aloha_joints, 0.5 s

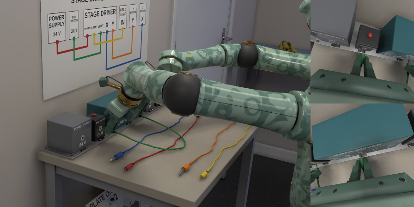R joints 106 2 -99 60 -126 77 -138, 683 22 55, 48 10 -87, 1 -99 -10, 11. L joints 113 34 -107 83 -119 68 -143, 680 189 54, 49 -8 -87, 0 -100 9, 11. Torso joints 254. Base. Camera 30 1181 541, 43 -84 -32, -88 -47 6
[1.967, 0.593, -1.875, 1.451, -2.078, 1.185, -2.492, 0.10, 1.857, 0.037, -1.721, 1.049, -2.203, 1.351, -2.408, 0.10, 0.254, 0.000, 0.000, 0.000]

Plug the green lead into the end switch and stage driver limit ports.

[1.945, 0.546, -1.863, 1.340, -2.039, 1.172, -2.558, 0.05, 1.839, -0.014, -1.711, 0.907, -2.169, 1.327, -2.495, 0.00, 0.254, 0.000, 0.000, 0.000]
